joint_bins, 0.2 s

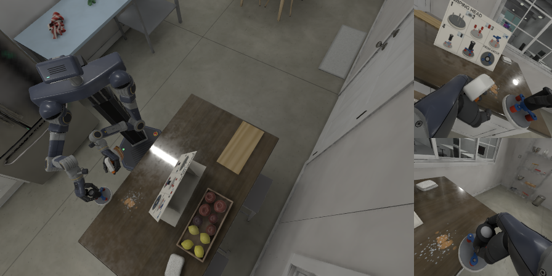R joints 41 61 -55 104 29 -97 77, 570 -210 171, 24 30 -92, 79 -62 1, 27, tips 15 25 124, 24 67 125, 5 68 125, -10 43 56, -22 42 50. L joints -39 26 -27 100 -46 -94 133, 461 -107 123, 69 -54 -48, -54 -83 14, 31, tips 14 -23 123, 22 -74 128, 3 -64 122, -9 -25 70, -18 -26 73. Torso joints 620. Base. Camera 1082 336 1425, -37 13 -92, 46 89 -6

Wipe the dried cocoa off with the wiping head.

123 128 127 127 125 128 131 32 128 128 128 128 128 128 128 128 128 128 128 128 128 128 128 135 128 129 138 134 132 110 42 128 128 128 128 128 128 128 128 128 128 128 128 128 128 128 128 128 128 128
